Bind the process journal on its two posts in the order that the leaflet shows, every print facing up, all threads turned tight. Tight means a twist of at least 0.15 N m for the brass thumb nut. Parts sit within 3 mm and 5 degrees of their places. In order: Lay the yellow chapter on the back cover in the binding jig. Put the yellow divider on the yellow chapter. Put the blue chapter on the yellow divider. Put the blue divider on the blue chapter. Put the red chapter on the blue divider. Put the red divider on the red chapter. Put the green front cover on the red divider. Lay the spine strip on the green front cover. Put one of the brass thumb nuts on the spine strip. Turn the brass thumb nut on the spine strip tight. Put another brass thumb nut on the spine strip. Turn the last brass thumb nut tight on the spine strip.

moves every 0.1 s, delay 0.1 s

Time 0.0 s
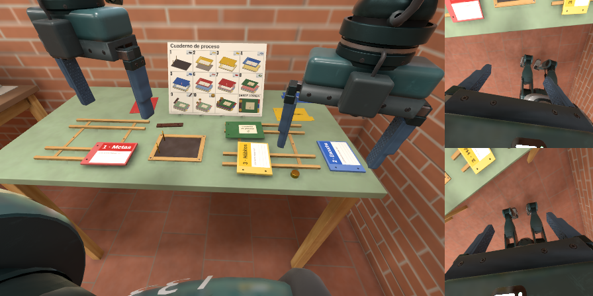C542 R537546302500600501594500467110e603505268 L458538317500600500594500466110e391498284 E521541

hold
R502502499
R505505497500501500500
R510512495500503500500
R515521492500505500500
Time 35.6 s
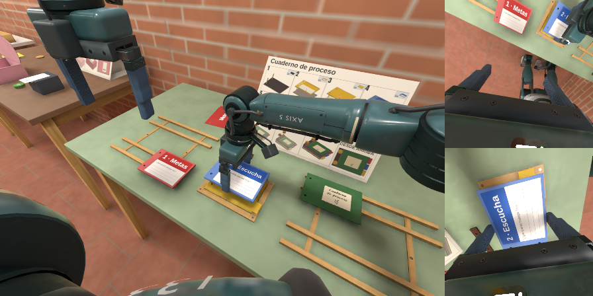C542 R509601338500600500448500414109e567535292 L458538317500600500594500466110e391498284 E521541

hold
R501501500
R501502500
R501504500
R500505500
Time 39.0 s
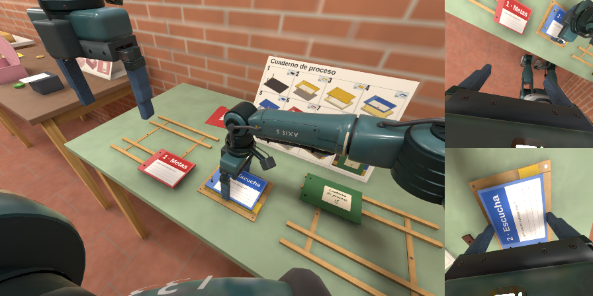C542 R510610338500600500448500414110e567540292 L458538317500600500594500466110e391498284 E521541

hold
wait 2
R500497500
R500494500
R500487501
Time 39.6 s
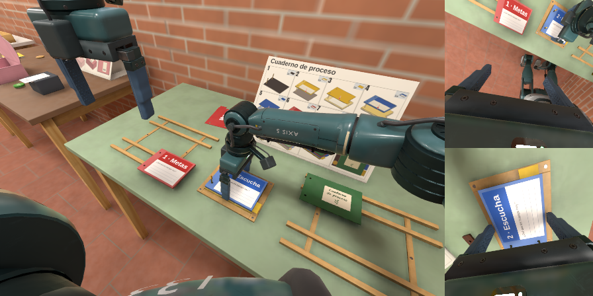C542 R510609338500600500448500414110e567539292 L458538317500600500594500466110e391498284 E521541

R500481501
R500480500
R500483499
R500490500
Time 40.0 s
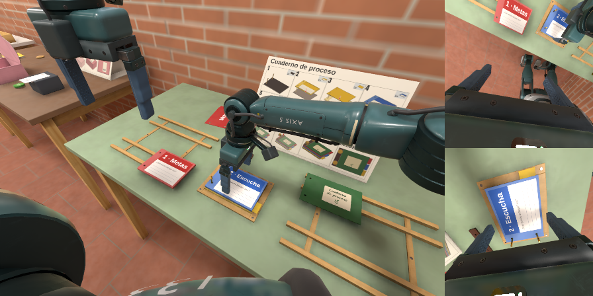C542 R509601338500600500448500414110e567535292 L458538317500600500594500466110e391498284 E521541

hold
hold
hold
B499499505
B497496513
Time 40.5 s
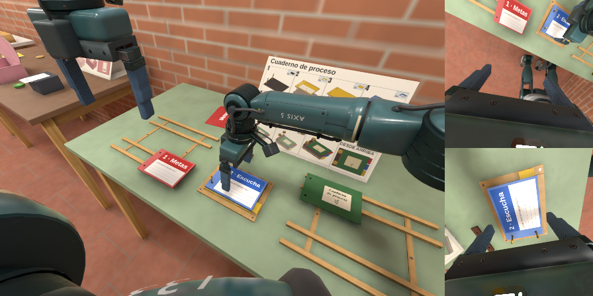C542 R510600338500600500448500414110e567535292 L458538317500600500594500466110e391498283 E521541

B495493522
B494490532
B493488541
B492486548
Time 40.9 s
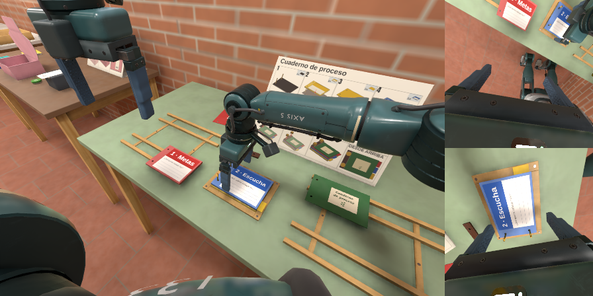C542 R510600338500600500448500414110e567535292 L458538317500600500594500466110e391498284 E521541

B491483555
B490481562
B489479568
B488478573
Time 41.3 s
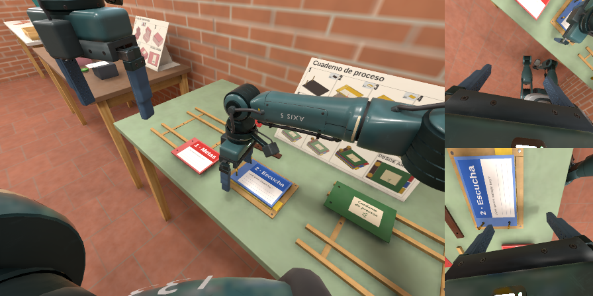C542 R510600338500600500448500414110e566535293 L458538317500600500594500466110e391498280 E521541

B487477576
B487476579
B487476580
B487476580
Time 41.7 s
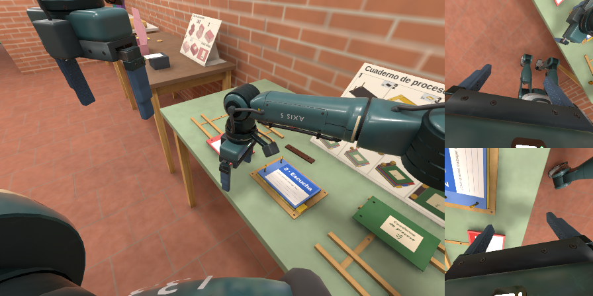C542 R510600338500600500448500414110e566535293 L458538317500600500594499466110e391498279 E521541

B487476579
B487476578
B488477575
B488478570
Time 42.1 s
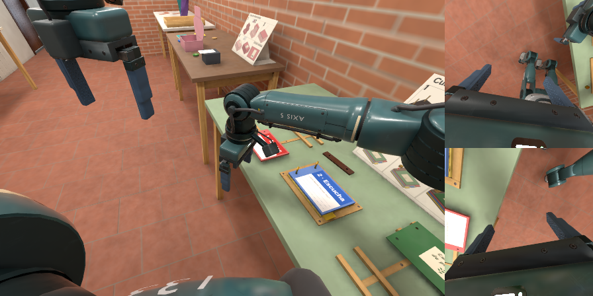C542 R510600338500600500448500414110e566535293 L458538317500600500594499466110e391498280 E521541

B489480565
B490482559
B491484553
B492487545
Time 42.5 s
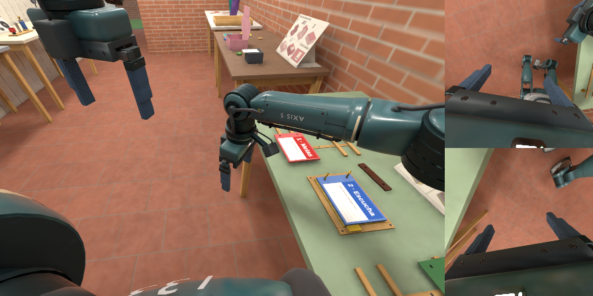C542 R510600338500600500448500414110e567535293 L458538317500600500594499466110e391498281 E521541

B494489537
B495492528
B497494519
B498497510
